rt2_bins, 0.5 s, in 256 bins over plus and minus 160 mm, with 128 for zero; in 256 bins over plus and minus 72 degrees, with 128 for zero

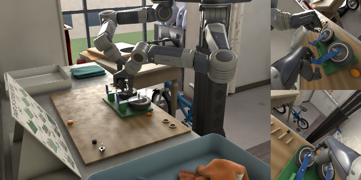R 382 -65 120, -1 0 -100, -100 -6 1, 5, tips 16 33 125, 16 61 126, 6 45 63, -10 43 56, -22 42 51. L 461 97 115, 16 0 -99, -9 100 -1, 20, tips 16 -23 107, 17 -71 108, 6 -44 68, -10 -40 60, -22 -40 54. Base. Camera 876 1076 555, -40 -84 -37, -90 44 -3

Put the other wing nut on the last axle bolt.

0 128 130 124 128 128 128 255 128 128 128 128 128 128 128 128 128 128 128 128 128 128 128 202 210 126 128 135 166 203 128 128 128 128 128 128 128 128 131 128 128 130 129 129 131 128 128 128
